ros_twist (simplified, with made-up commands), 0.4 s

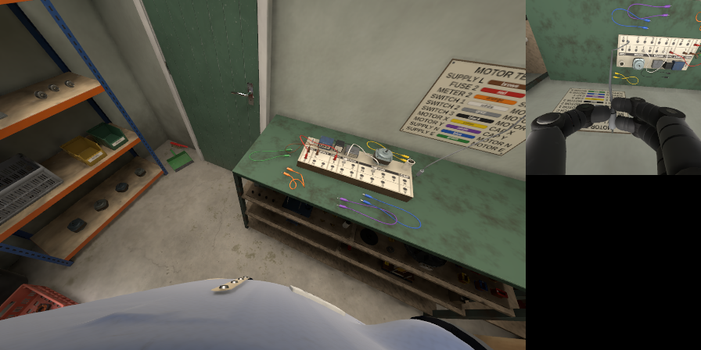R 744 -630 627, 36 -9 -93, 25 97 0, 2, tips 0 -15 159, 15 6 161, -15 13 161. Base. Camera 129 6 755, 61 12 -79, 19 -98 -1

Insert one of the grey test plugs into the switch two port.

twist: {linear: {x: -0.013, y: 0.088, z: -0.001}, angular: {x: 0.00, y: 0.00, z: 0.00}}
gripper: {position: 0.000}
thumb: {thumb_x: 0.000, thumb_y: 0.000, thumb_z: 0.000}
index: {index_x: 0.000, index_y: 0.000, index_z: 0.000}
middle: {middle_x: 0.000, middle_y: 0.000, middle_z: 0.000}
cmd_vel: {linear: {x: 0.000, y: 0.000}, angular: {z: 0.000}}
